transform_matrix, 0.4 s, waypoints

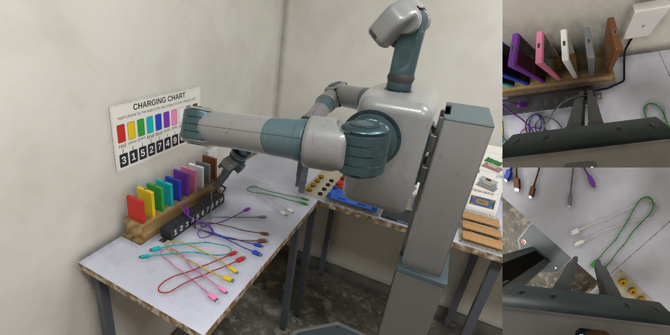R 364 -224 103, 1 1 -100, 58 -81 0, 42. L 656 -61 90, 50 0 -86, 0 -100 0, 7. Base. Camera -51 961 733, 44 -80 -41, -86 -50 6
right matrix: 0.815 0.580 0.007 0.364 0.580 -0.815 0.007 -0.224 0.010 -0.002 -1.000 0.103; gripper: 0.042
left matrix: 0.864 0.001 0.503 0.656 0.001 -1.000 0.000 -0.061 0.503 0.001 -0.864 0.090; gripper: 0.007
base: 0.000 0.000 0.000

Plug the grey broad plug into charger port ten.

right matrix: 0.815 0.579 0.004 0.362 0.579 -0.815 -0.004 -0.226 0.001 0.006 -1.000 0.100
left matrix: 0.864 0.001 0.503 0.656 0.001 -1.000 0.000 -0.062 0.503 0.001 -0.864 0.088; gripper: 0.000
